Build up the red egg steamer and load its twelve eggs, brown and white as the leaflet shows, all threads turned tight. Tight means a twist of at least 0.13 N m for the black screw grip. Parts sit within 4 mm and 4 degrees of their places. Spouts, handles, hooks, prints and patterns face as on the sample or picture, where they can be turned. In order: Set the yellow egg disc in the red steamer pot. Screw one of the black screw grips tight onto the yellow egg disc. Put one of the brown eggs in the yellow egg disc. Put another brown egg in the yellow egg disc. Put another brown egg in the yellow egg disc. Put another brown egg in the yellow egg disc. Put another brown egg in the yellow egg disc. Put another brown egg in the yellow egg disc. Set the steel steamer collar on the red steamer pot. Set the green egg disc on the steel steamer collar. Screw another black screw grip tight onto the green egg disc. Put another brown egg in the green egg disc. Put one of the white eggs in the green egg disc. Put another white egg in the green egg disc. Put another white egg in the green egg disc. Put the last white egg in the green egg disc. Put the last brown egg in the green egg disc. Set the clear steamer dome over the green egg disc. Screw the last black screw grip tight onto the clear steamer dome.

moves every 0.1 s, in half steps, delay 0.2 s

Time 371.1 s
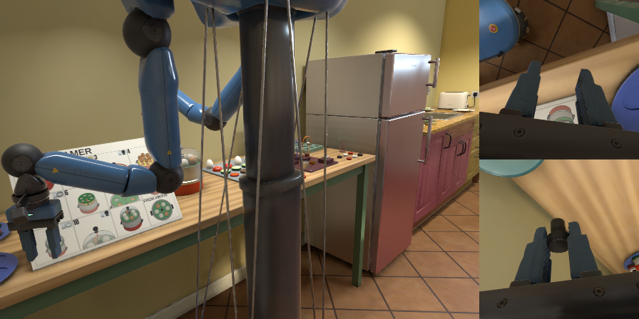C515 R392557580467594492523500403023e473536547 L381597404499600500401499483041e445562445

B492497500
B480491500
B466485500
B456481500
B449479499
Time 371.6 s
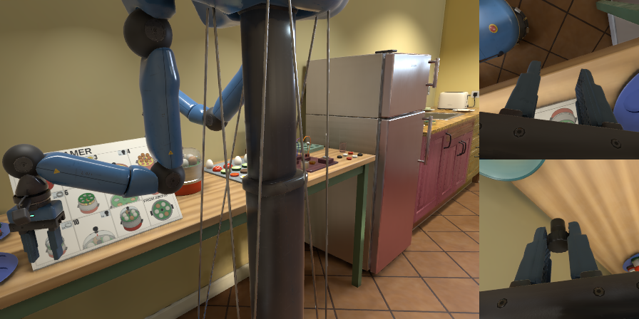C515 R394558579468594492524500403023e477536545 L383597403500600500401500483041e449562443

B448478499
B451479500
B459482500
B469487500
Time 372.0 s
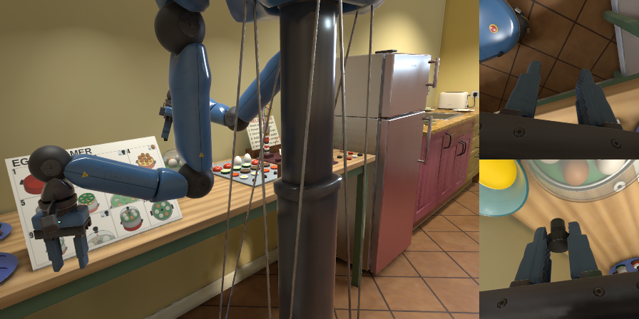C515 R414557569467594492523500403023e498536534 L403596393499600500401499484041e470562432

B482492500
R493504504499500498500
R493504504
hold
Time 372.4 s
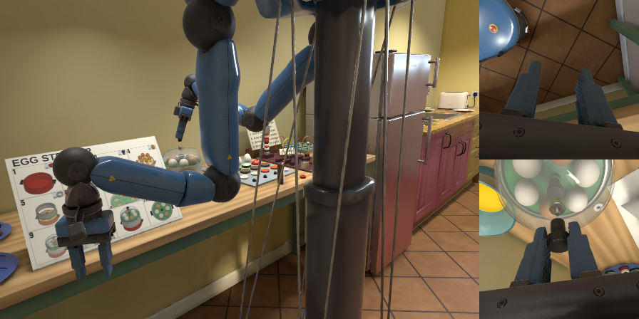C515 R432556559467594492523500403023e512536527 L420596384499600500401499484041e485562425

hold
hold
hold
R509502495 B500500500
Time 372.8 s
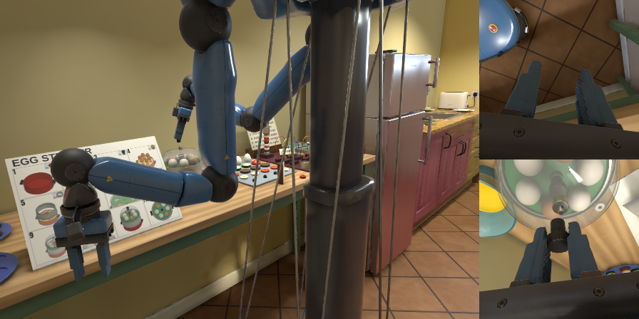C515 R430557561468594492523499403023e511536527 L418597385500600500401500484041e484562425

R507510496
R500510500
hold
hold
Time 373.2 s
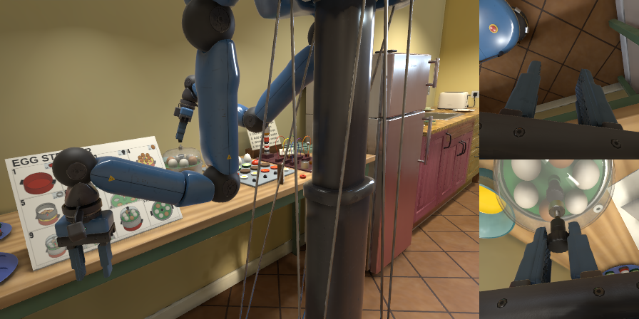C515 R432558560467594492523500403023e512537527 L420596385499600500401499484041e484562425

R503498497
hold
hold
hold
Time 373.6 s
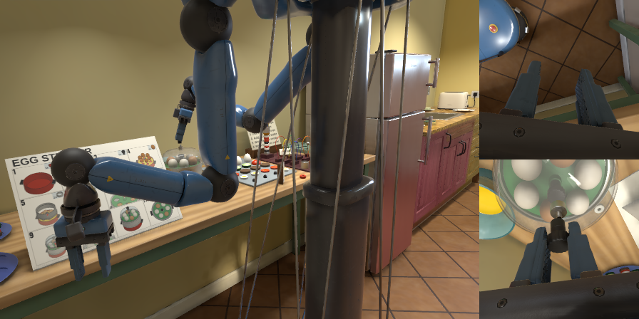C515 R431558560467594492523500403023e512537527 L419597385499600500401499484041e484562425

R501500502
R503500500
R502500499
hold
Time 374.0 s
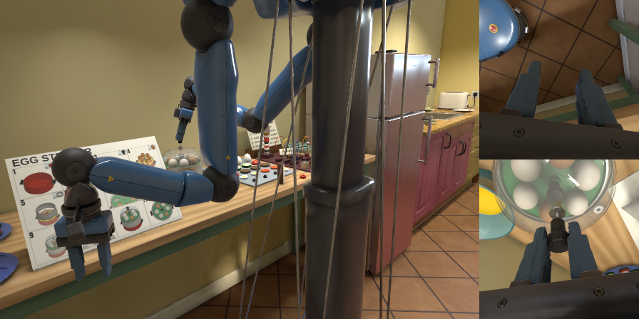C515 R432558560467594492523500403023e512537527 L419597385499600500401499484041e484562425

hold
R502506499
R502512499
R500516500
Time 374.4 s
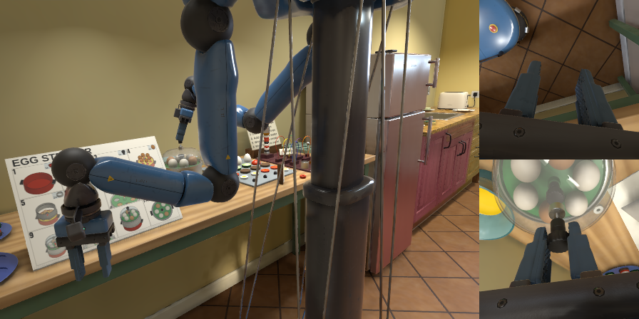C515 R432558560467594492523500403023e513537526 L419597385499600500401499484041e484562425

R500516500
hold
R500506500
hold
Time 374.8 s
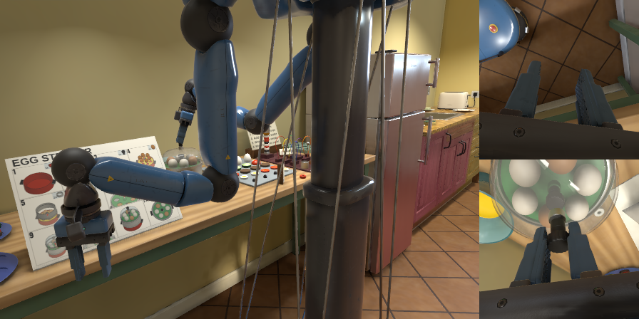C515 R432561559467594492523500403023e513538526 L419597385499600500401499484041e484562425

hold
R500506500499518498500
R500506503499540498500
R500506503500562500500
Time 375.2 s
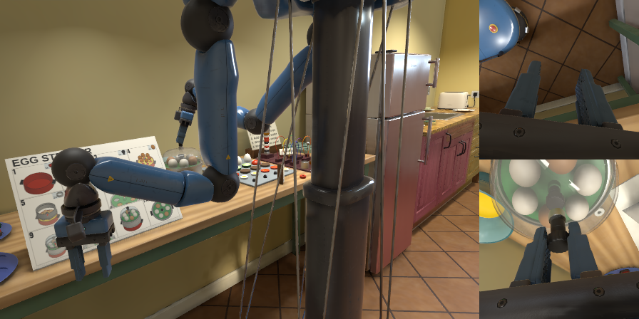C515 R432561559467594492523500403023e513538526 L419597385499600500401499484041e484562425

R500506503500580500500
R501506504499592498500
R503506503499598498500
R503506503499596498500
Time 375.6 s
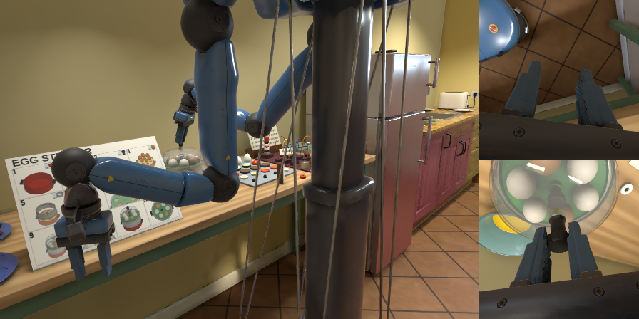C515 R432561560468594510471500404023e514541522 L419597385499600500401499484041e484562425

R503506503499588498500
R504506502500570500500
R503506500500550500500
R503504500499528498500
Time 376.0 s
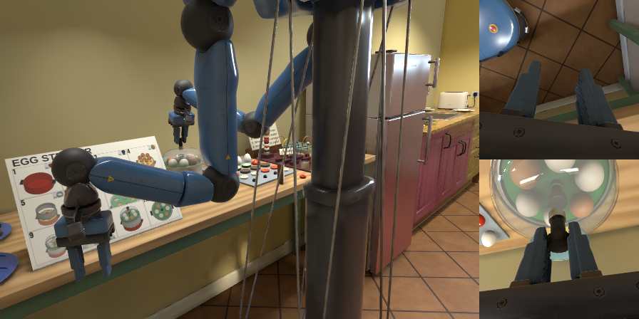C515 R433561561481594528417500445023e511540517 L419597385499600500401499484041e484562425

R500502500499508498514
R500500500
hold
hold
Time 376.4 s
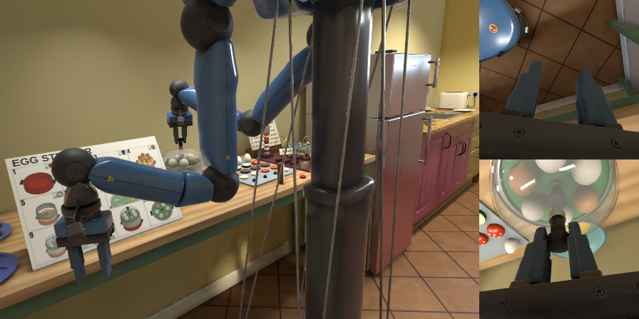C515 R433561561486594531408500460023e509538516 L419597385499600500401499484041e484562425

hold
hold
R502500499497498500500
R502502499490488495500
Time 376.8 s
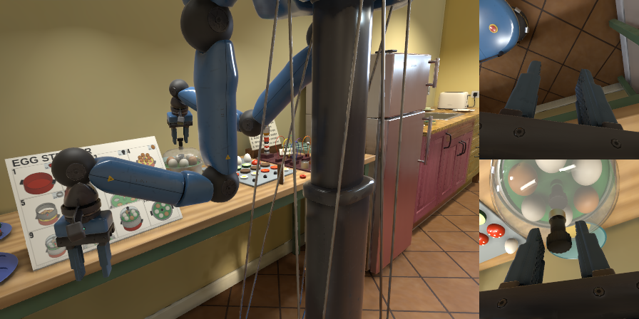C515 R433561561487594531409500460037e509538516 L419597385499600500401499484041e484562425

R500502497481472490500
R500502497478440484500
R500504497480412483500
R502504496483402480500
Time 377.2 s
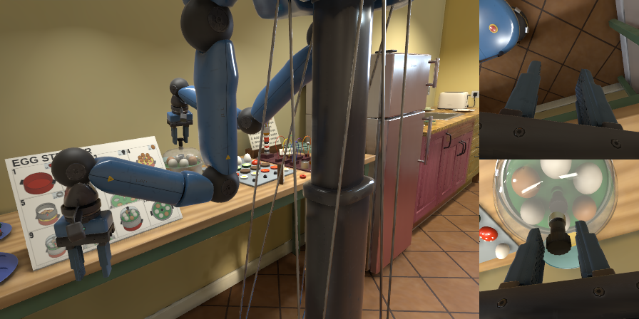C515 R433562560488597519417500445037e507536519 L419597385499600500401499484041e484562425

R503502497489398478500
R503502497494398481500
R502502499498398489500
R502502499500398494500
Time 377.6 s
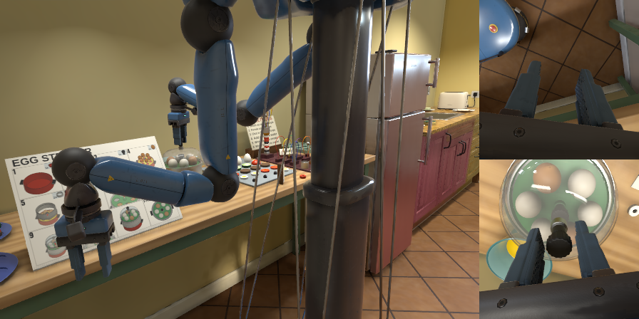C515 R433563560497600501478500402037e504530525 L419597385499600500401499484041e484562425

R500502500500398500500
R500502500500398500500
R501502502500398500500
R500500500500400500500
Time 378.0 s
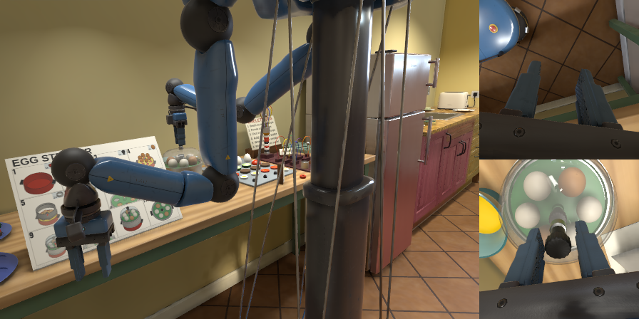C515 R433563560500600500545500411037e502527526 L419597385499600500401499484041e484562425

R500500500500400500500
R502500499500398500500
R502500499500398500500
R500500500498398501500
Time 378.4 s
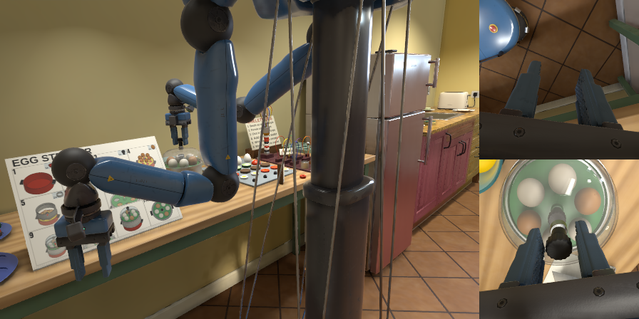C515 R433564560501600500598499478037e502527526 L419597385499600500401499484041e484562425

R500500500498398501500
R500498500501398502500
R500498500501406502463
R500500500500442500500
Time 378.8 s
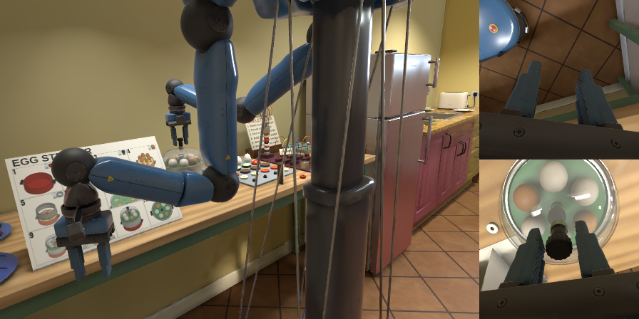C515 R433564560500600500584500554037e502527526 L419597385499600500401499484041e484562425

hold
R500500500500498500500
hold
hold
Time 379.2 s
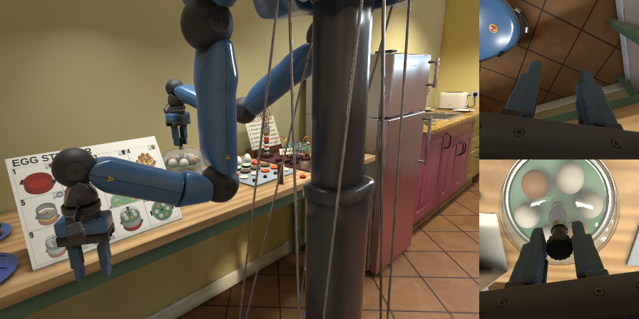C515 R433564560500600500560500580025e502528526 L419597385499600500401499484041e484562425

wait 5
R498500501
hold
hold
hold
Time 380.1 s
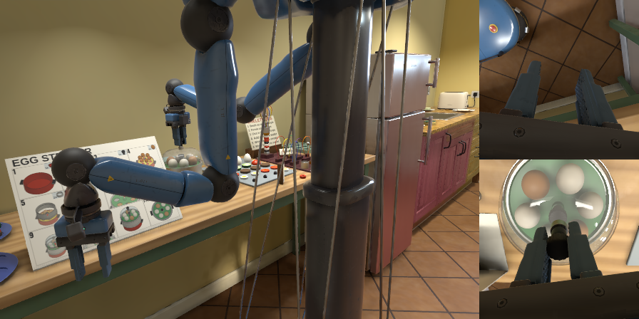C515 R433564560500600500560500580023e502527526 L419597385499600500401499484041e484562425

R500504500
R500508500500504500500
R502508499500532500500
R503508500500562500500
R503508500500586500500
R503508500500600500500
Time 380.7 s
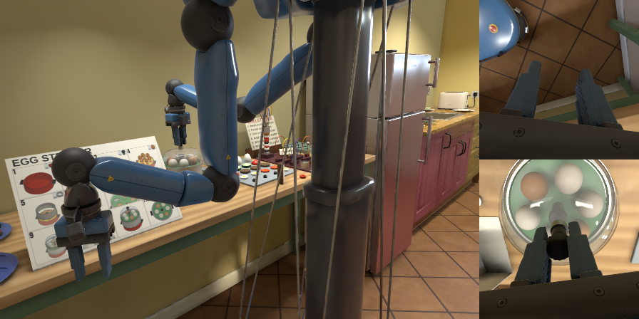C515 R433564560500600500568500573023e502527526 L419597385499600500401499484041e484562425

R503508500500606500500
R503510500500608500500
R503510500500608500500
R503510500499608498500
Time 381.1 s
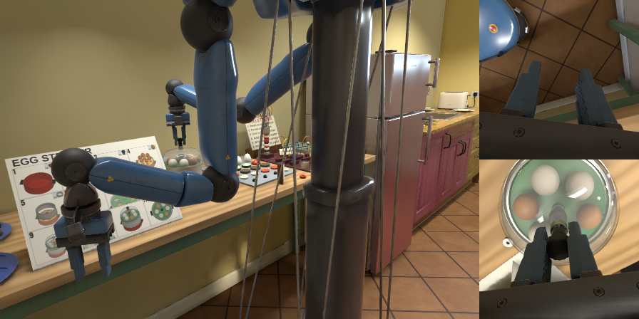C515 R433564560500600500600500510023e502527526 L419597385499600500401499484041e484562425

R503510500499608498500
R503510500500608500500
R503510500499608498500
R504510499499608498500
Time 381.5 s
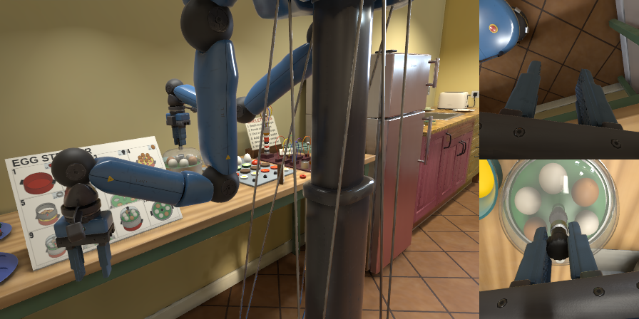C515 R433564560500600500575500434023e502527526 L419597385499600500401499484041e484562425

R504510499500608500500
R504510499499608498500
R504510499499608498500
R504510499499608498500
